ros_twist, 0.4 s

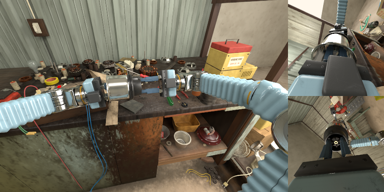R 443 -76 192, -1 100 1, -51 0 -86, 29. L 441 -16 192, 2 -100 9, -19 -10 -98, 20. Camera 59 -16 417, 81 -15 -57, -18 -98 0

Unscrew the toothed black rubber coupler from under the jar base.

right_twist: {linear: {x: -0.001, y: -0.009, z: 0.001}, angular: {x: 0.00, y: 0.00, z: 0.00}}
right_gripper: {position: 0.000}
left_twist: {linear: {x: 0.000, y: 0.000, z: 0.000}, angular: {x: 0.00, y: 0.00, z: 0.00}}
left_gripper: {position: 0.011}
